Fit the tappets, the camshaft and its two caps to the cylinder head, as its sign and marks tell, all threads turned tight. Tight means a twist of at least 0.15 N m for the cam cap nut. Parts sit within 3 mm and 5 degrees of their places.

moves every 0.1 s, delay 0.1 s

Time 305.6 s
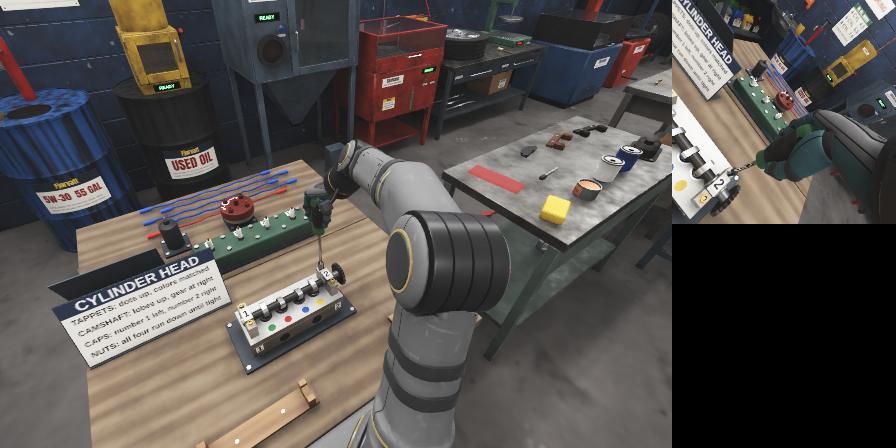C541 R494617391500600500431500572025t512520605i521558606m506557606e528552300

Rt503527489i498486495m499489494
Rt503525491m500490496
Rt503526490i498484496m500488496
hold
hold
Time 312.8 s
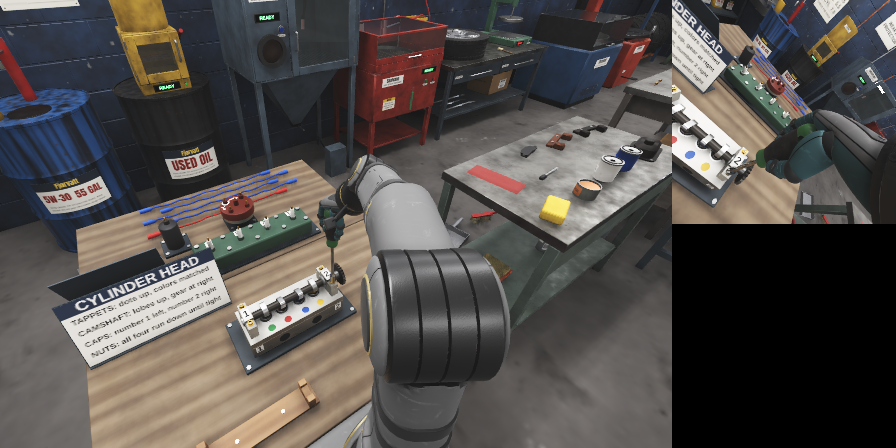C541 R502615380501600501444499583022t513522604i520558605m506556605e521547284

hold
hold
hold
hold
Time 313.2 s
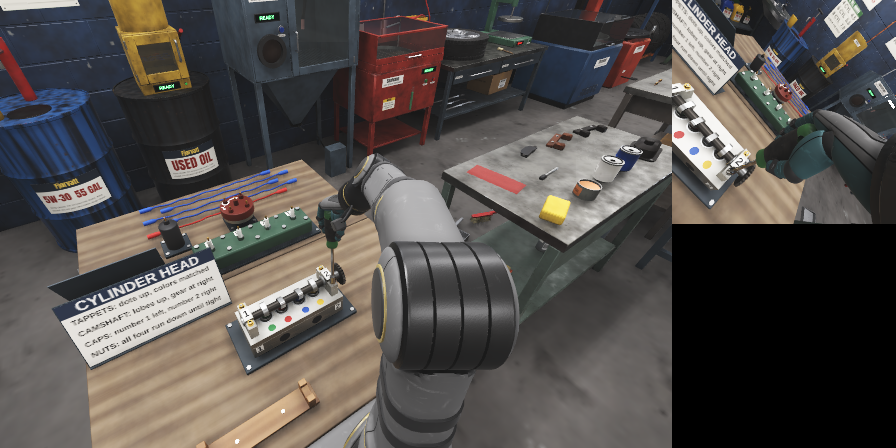C541 R502616380501600502437499578022t513522604i520558605m505556605e523548285

Rt503521493i498487496m499492497
Rt501507498i499496499m500497499
Rt500499500i500501500m500501500
R500501500t500499500i500501500
Rt500499500i500502500m500502500
Rt500498500i500502500m500502500
Rt500494500i500505500m500506500
Rt500492500i500506500m500508500
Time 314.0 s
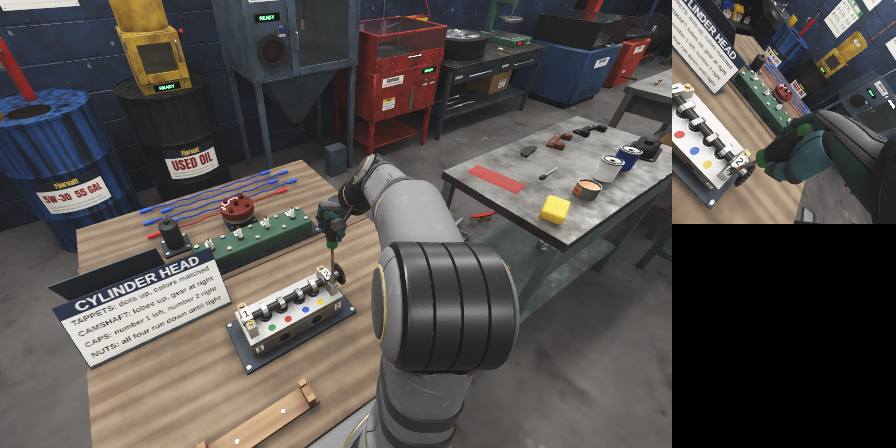C541 R502616380501600502437499578028t513519604i521561605m506559605e523548285

R500501501t500494500i500504500m500506500
Rt500497500
hold
hold
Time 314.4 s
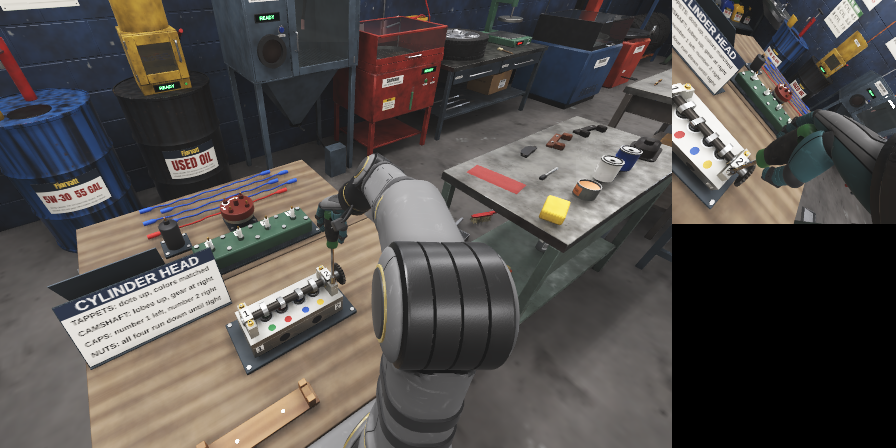C541 R502616380501600501437499578041t512513604i521566605m506566605e523548286

R500501501500499500500
R500498501500493500500
R500495501499484500500
R500492501499467500500
R499488501499449499500e540514537
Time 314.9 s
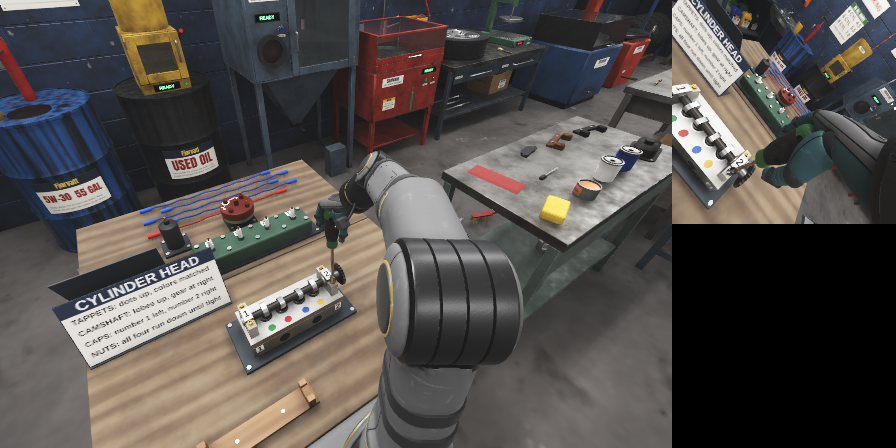C541 R502615380501600501430500572041t512512604i521566605m506566605e524548287

R499486501498435496500
R499485501498428493500
R500486501499424487500
R500489500501423483500
